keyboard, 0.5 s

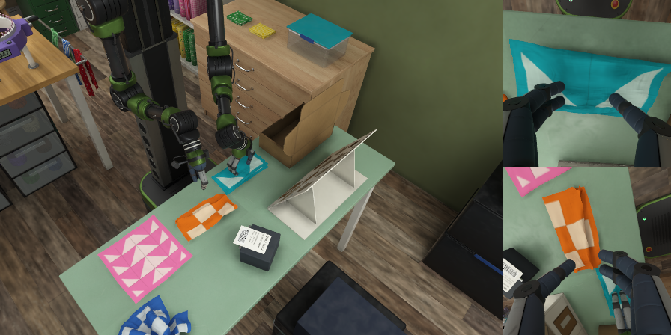R -162 1054 811, 6 99 -12, -48 14 87, 32, tips 0 -25 146, 12 24 147, -12 24 147. L -15 1168 981, -2 100 -1, 73 2 69, 61, tips 0 40 145, 12 -39 147, -12 -38 147. Base. Camera 1204, 2 77 64, 100 -2 0

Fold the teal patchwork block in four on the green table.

L> a1 f7
